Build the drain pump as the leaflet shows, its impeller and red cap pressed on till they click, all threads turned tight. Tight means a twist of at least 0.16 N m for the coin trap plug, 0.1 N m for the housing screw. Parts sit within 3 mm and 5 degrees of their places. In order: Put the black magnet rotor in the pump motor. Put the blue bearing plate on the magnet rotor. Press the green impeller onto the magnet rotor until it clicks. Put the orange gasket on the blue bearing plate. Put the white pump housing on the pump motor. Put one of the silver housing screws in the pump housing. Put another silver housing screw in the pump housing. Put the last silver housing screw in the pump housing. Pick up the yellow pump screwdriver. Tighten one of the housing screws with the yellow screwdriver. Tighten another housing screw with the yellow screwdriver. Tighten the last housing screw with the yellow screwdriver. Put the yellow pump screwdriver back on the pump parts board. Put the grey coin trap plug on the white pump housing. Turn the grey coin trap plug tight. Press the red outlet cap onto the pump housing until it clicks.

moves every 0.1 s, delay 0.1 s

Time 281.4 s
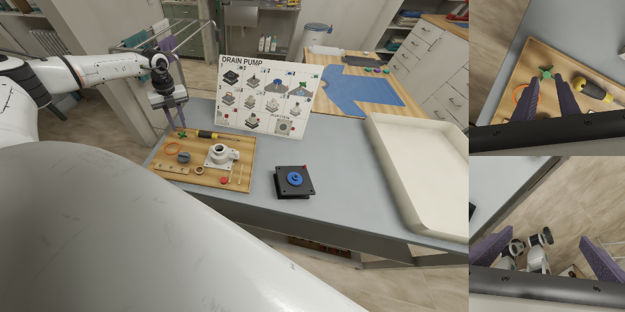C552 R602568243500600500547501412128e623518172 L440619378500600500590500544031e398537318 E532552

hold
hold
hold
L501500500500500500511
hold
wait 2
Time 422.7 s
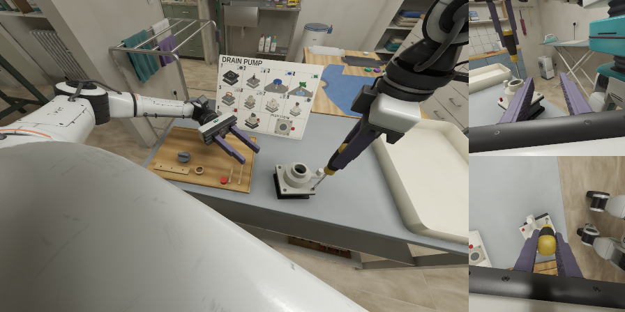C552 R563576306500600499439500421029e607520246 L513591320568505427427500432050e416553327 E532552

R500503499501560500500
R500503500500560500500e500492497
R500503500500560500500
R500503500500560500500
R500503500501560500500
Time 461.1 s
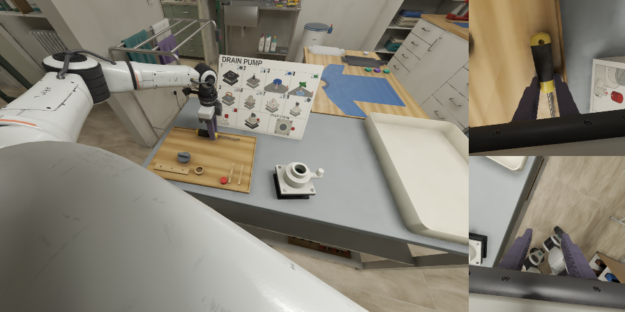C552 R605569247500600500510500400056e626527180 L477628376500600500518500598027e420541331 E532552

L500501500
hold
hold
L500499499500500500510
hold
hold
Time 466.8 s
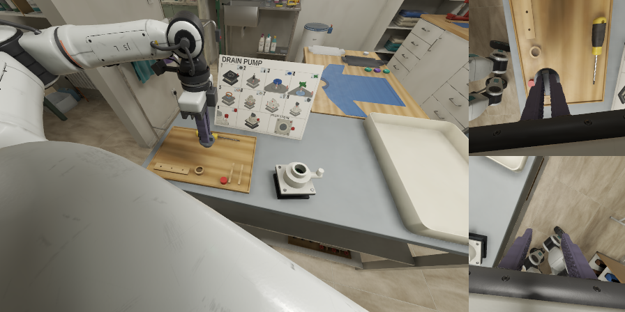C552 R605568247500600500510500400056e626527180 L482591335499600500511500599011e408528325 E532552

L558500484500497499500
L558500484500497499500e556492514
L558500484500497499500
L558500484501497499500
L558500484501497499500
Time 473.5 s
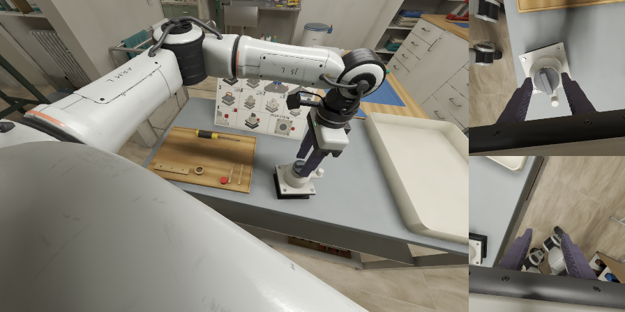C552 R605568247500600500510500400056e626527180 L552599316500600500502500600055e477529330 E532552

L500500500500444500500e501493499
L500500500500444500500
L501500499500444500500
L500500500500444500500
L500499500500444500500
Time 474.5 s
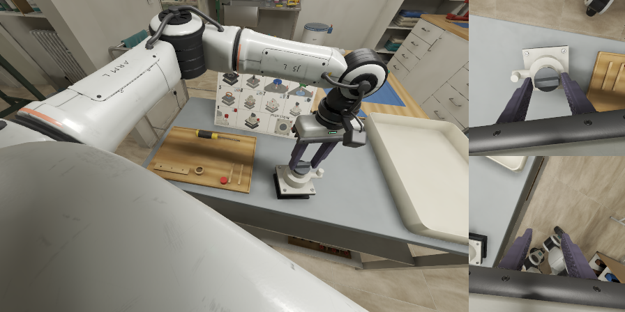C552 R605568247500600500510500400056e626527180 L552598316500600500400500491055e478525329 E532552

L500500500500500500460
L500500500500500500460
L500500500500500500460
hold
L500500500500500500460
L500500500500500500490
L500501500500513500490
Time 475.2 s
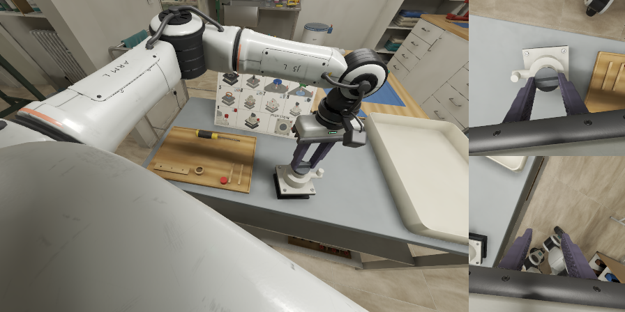C552 R605568247500600500510500400056e626527180 L552598316500600500400500491043e478525329 E532552

L500502500500536500490
L500502500500551500500
L500503500500555500500
L500503500500556500500
L500503500500557500500
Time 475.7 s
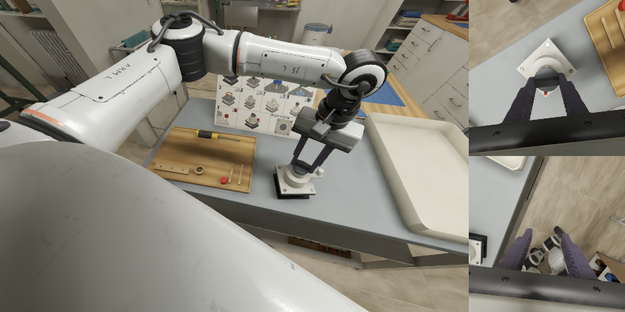C552 R605568247500600500510500400056e626527180 L552599316500600500423500563043e478527330 E532552

L500503500500557500500
L500503500500556500500
L500503500500556500500
L500503500500557500500
L500503501500557500500
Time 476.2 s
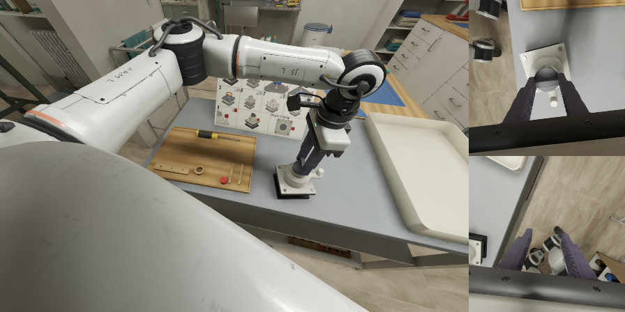C552 R605568247500600500510500400056e626527180 L552599316500600500519500598043e478529330 E532552

L500503501500556500500
L500503501500556500500
L500503501500557500500
L500503501500557500500
L500503501500556500500
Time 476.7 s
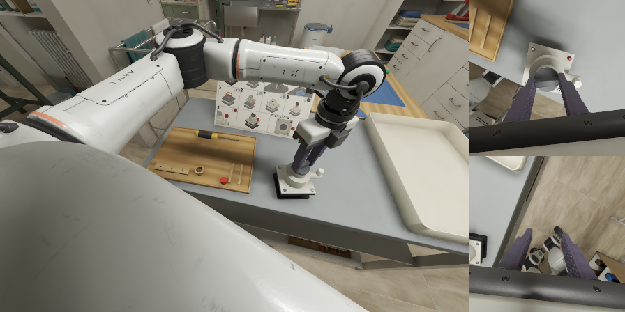C552 R605568247500600500510500400056e626527180 L552599316500600500595500530043e478530330 E532552

L500503501500556500500e500500500
L500503500500557500500
L500503500500557500500
L500503500500556500500
L500503500500556500500
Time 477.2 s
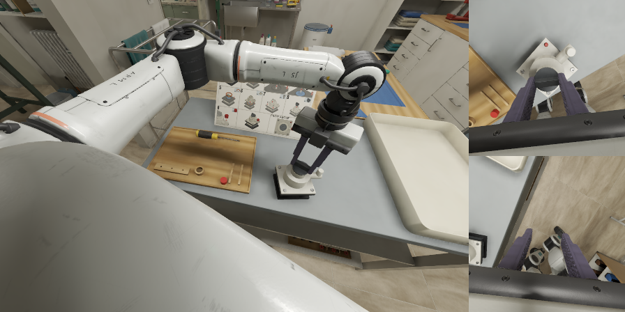C552 R605569247500600500510500400056e626527180 L552599316500600500579500439043e478531330 E532552

L500503500500557500500
L500502500500544500500
L500502500500521500500
hold
hold
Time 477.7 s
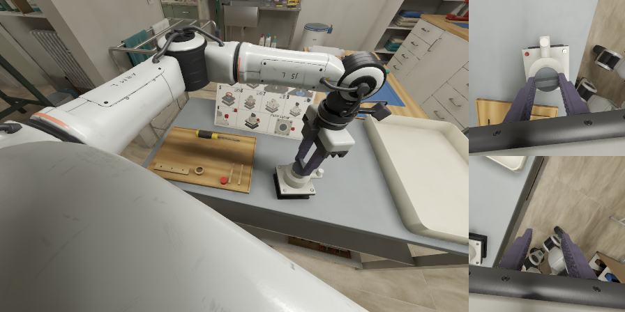C552 R605569247500600500510500400056e626527180 L552599316500600500509500400043e478532330 E532552

L500502500500500500512
hold
hold
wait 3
L500500500500496500500
L500499500500476500500
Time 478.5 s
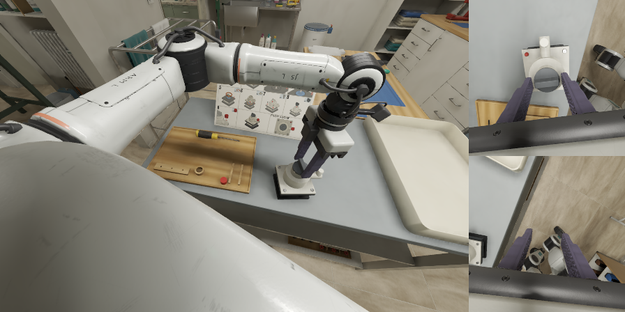C552 R605569247500600500510500400056e626527180 L552600316500600500509500400055e478532330 E532552

L500498501500455500500
L500498501500446500500
L500500500500444500500
L500500500500444500500
L500500500500444500500e499495500
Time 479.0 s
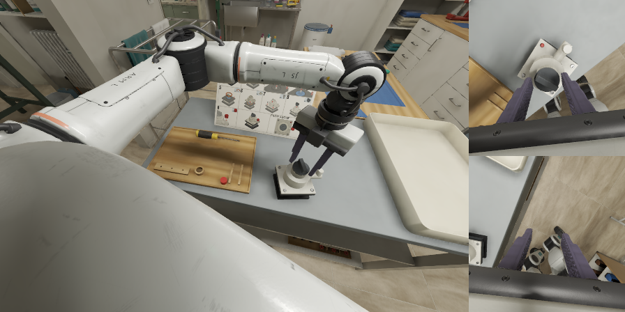C552 R605569247500600500510500400056e626527180 L552599316500600500576500436055e478532330 E532552

L500500500500444500500
L500500500500444500500
L500500500500444500500
L499500500500444500500
L499500500500444500500
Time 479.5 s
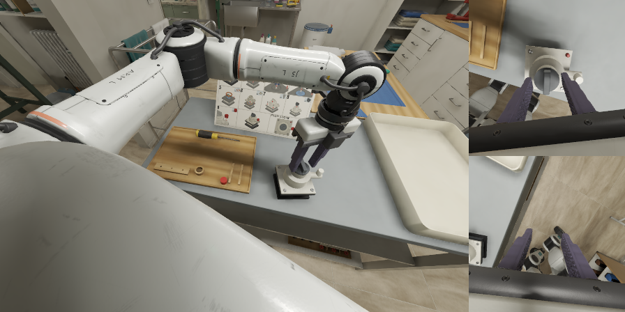C552 R605569247500600500510500400056e626527180 L552599316500600500597500526055e478530330 E532552

L500500500500444500500
L500500500501444500500
L500500500501444500500
L500500499500445500500
L500500499500445500500
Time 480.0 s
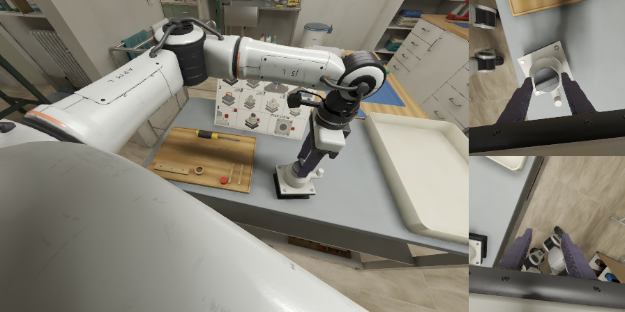C552 R605569247500600500510500400056e626527180 L552599316500600500513500599055e478529330 E532552

L500500500500444500500e501494499
L500500500500444499500
L501500500500444499500
L500500500500444500500
L501500500500444500500
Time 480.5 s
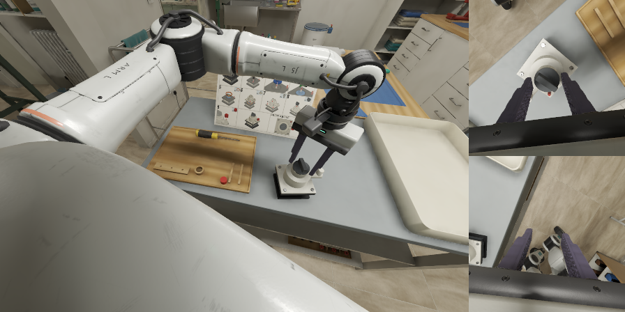C552 R605568247500600500510500400056e626527180 L552599316500600500419500559055e478526330 E532552

L501500500500448500500
L500500500500468500500
L499500500500489500500
hold
L500500500
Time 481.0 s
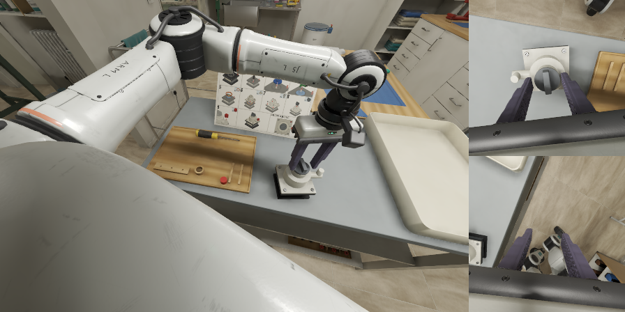C552 R605568247500600500510500400056e626527180 L552599316500600500400500491055e478525329 E532552

L500500500500500501460
L500500500500500501460
L500500500500500500460
hold
L500500500500500500460
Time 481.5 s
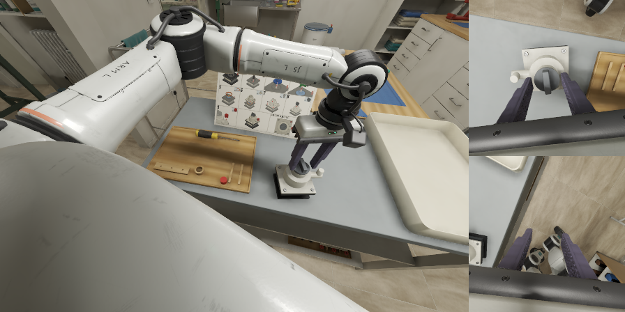C552 R605568247500600500510500400056e626527180 L552599316500600500400500491045e478525329 E532552

L500500500500500500476
hold
hold
hold
hold
hold
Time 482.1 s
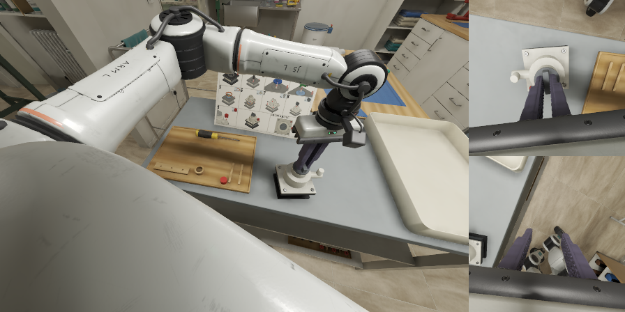C552 R605568247500600500510500400056e626527180 L552599316500600500400500491011e478525329 E532552

hold
L500501500500504500500
L500502500500524500500
L500502500500545500500
L500503500500555500500
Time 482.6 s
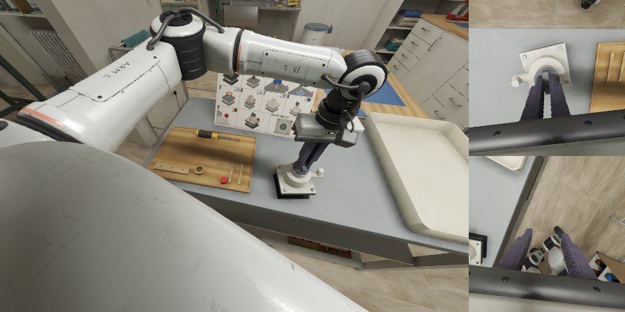C552 R605568247500600500510500400056e626527180 L552599316500600500401500516011e478526329 E532552

L500503500500557500500
L500503500500556500500
L499503500500556500500
L499503500500557500500
L500503500500557500500
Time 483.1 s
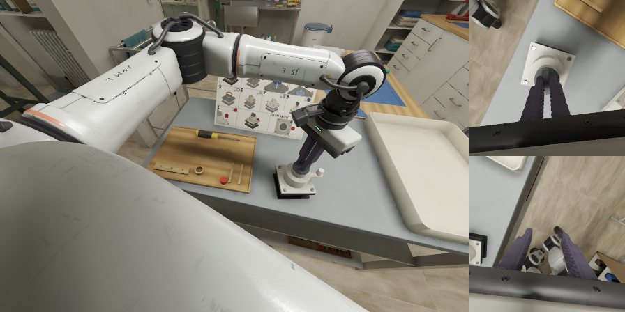C552 R605568247500600500510500400056e626527180 L552599316500600500466500594011e478528330 E532552

L500503500500557500500
L500503500500557500500
L500503501500557500500
L500503501500557500500e501501500
L500503501500556500500
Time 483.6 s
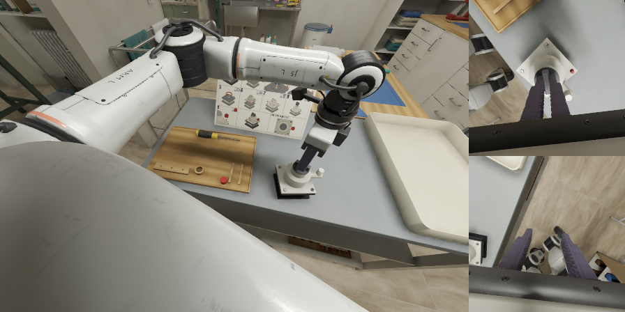C552 R605568247500600500510500400056e626527180 L552599316500600500558500581011e478530330 E532552

L500503501500556500500
L500503501500557500500
L500503501500557500500
L500503501500556500500
L500503501500556500500
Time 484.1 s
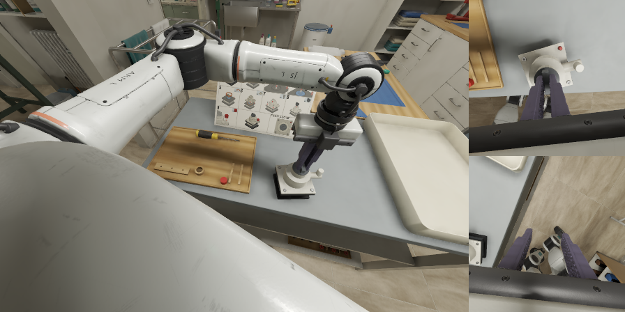C552 R605569247500600500510500400056e626527180 L552600316500600500599500488011e478531330 E532552

L500503501500557500500
L500503501500557500500
L501503500500557500500
L501503500500553500500
L500503500500533500500
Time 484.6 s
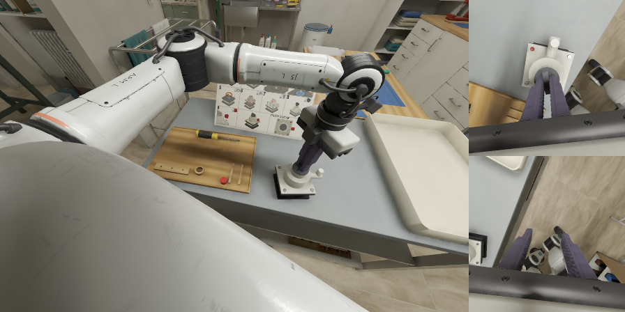C552 R605569247500600500510500400056e626527180 L552600316500600500528500404011e478532330 E532552

hold
L500502500500503500500
hold
L501502500500501500540
L501502500500501500540
L501502500500501500540
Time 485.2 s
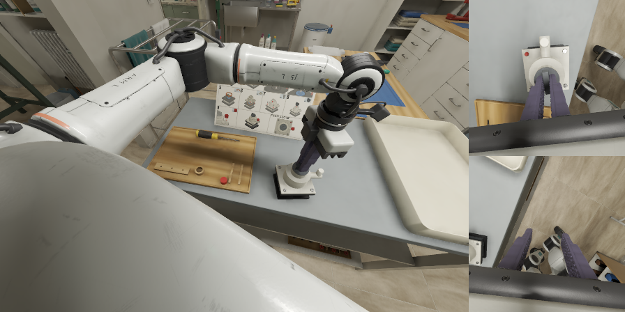C552 R605569247500600500510500400056e626527180 L552600316500600500509500400011e478532330 E532552

L500501500500501500532
hold
hold
L500500501500496500500
L500499501500478500500
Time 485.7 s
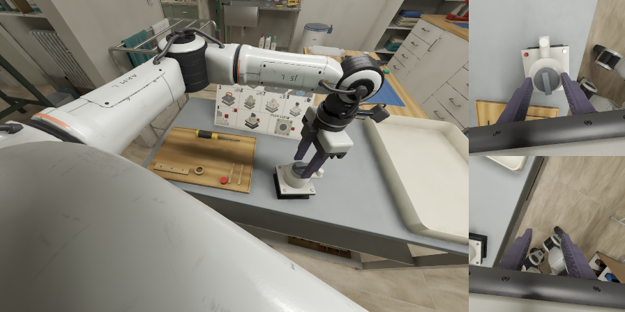C552 R605569247500600500510500400056e626527180 L552601316500600500508500400055e478532330 E532552

L500499500500459500500
L500499500500450500500e499495500
L500499500500449500500
L500500500500449500500
L500500500500449500500
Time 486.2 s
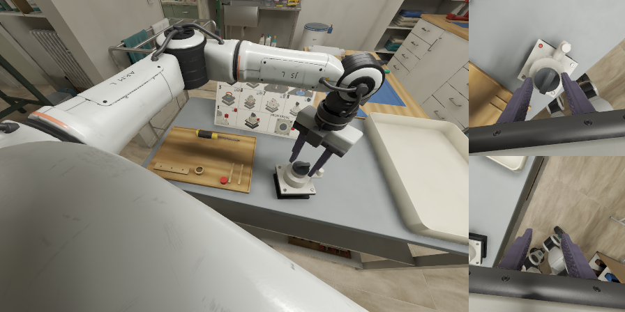C552 R605568247500600500510500400056e626527180 L552600316500600500572500431055e478531330 E532552

L500500500500449500500
L500500500500452500500
L500500500500470500500
hold
hold
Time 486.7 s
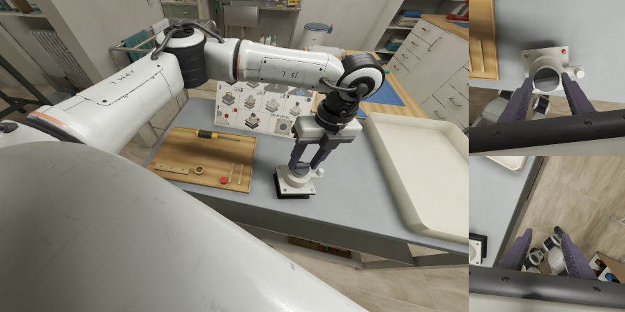C552 R605568247500600500510500400056e626527180 L552600316500600500600500508055e478530330 E532552

hold
L500500500500500500460
L500500500500500500460
L500500500500500500460
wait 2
L500500500500500500490
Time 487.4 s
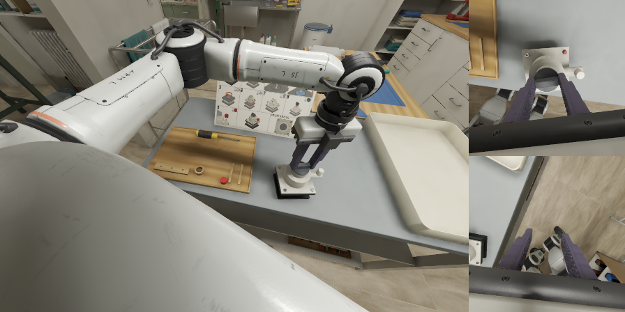C552 R605568247500600500510500400056e626527180 L552600316500600500600500509043e478530330 E532552

L500501500500502500490
L500502500500505500490
L500502500500506500500
hold
hold
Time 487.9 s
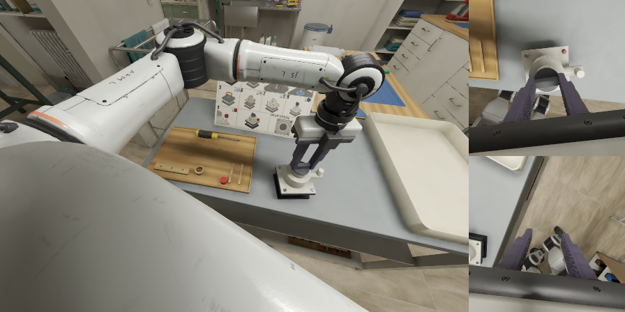C552 R605568247500600500510500400056e626527180 L552600317500600500600500504043e478530330 E532552

hold
hold
L500502500500507500500
L500502500500512500500
L500502500500509500500
hold
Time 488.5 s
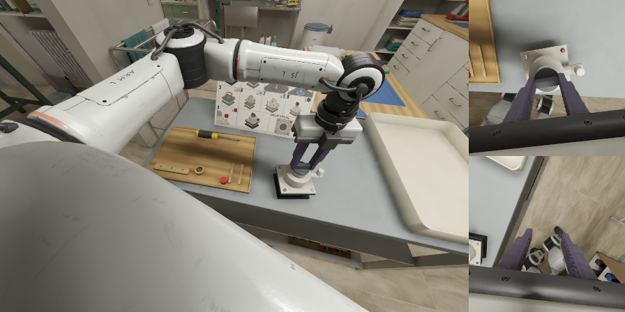C552 R605568247500600500510500400056e626527180 L552600317500600500600500496043e478530330 E532552

hold
L500502500500503500510
hold
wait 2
L500500500
L500491500
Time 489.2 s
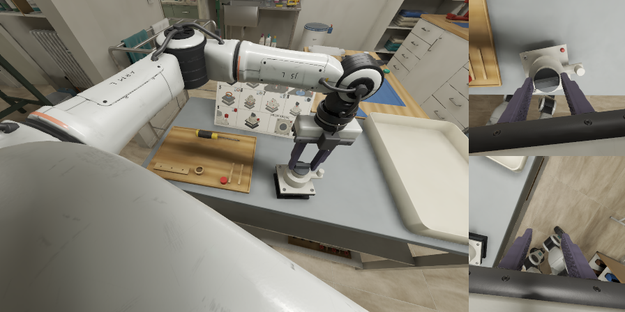C552 R605568247500600500510500400056e626527180 L552600316500600500600500493053e478531330 E532552

L497482500500499500500
L481479501500488500500
L462481502500477500500
L449488503500471500500
L444495503500470500500
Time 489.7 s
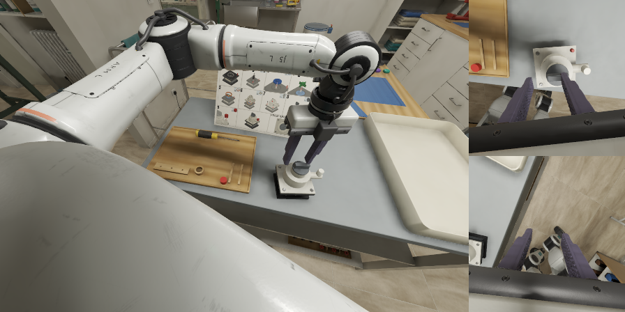C552 R605568247500600500510500400056e626527180 L543592317500600500599500511053e469526332 E532552

L442500504499469500500
L441503504499469501500e441499503
L441508503499469501500e442501498
L444515503499469501500e443507494
L450528503499469501500e450514491
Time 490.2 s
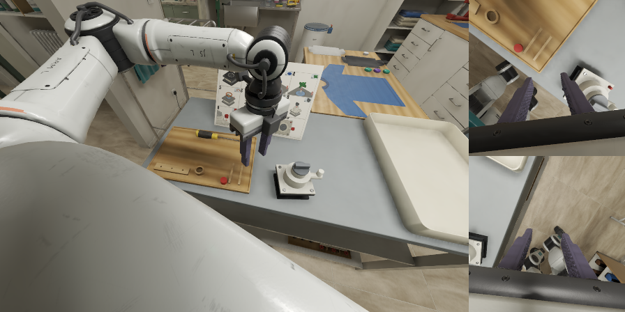C552 R605569247500600500510500400056e626527180 L512593319501600500577499564053e438526335 E532552

L458538502500469501500e459517489
Re500502500 L470545501500470501500e473519492
Re500498498 L482547501500473501500e486519495
L492538501500480501500
L497526500500487500500
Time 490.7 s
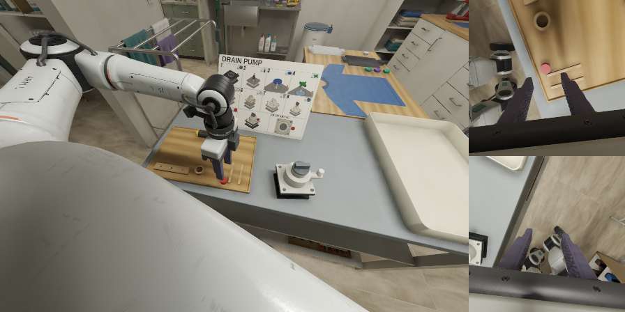C552 R605568247500600500510500400056e626526180 L492613320500600500530500595053e418535330 E532552

L500512500500493500500
hold
hold
hold
L499508500500500500490
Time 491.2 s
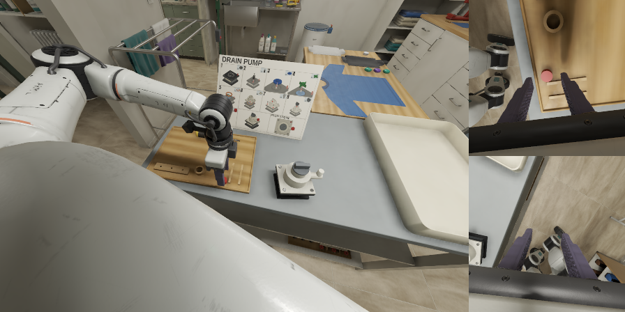C552 R605568247500600500510500400056e626526180 L491620320500600500517500599053e418538330 E532552

L499516500
L499518500
L500516500
L500510500
hold
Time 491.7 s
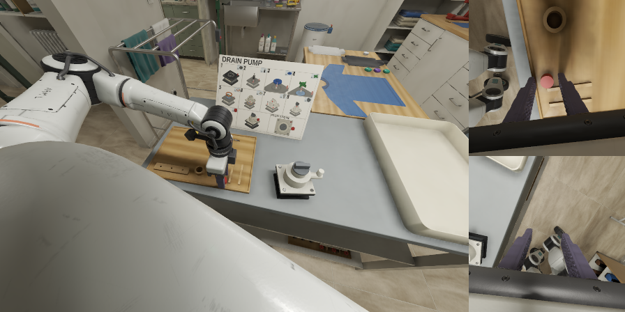C552 R605568247500600500510500400056e626526180 L491628319500600500517500599043e419541330 E532552

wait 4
L500500500500500500460
L500500500500500500460
L500500500500500500460
L500500500500500500462
hold
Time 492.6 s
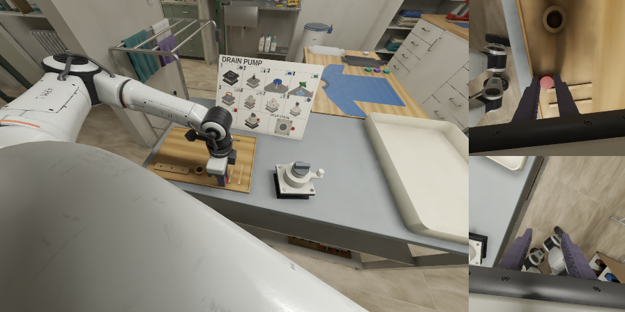C552 R605568247500600500510500400056e626526180 L491628320500600500517500599024e419541330 E532552

hold
L500494500
L500485500
L501471500500501500500
L501456500
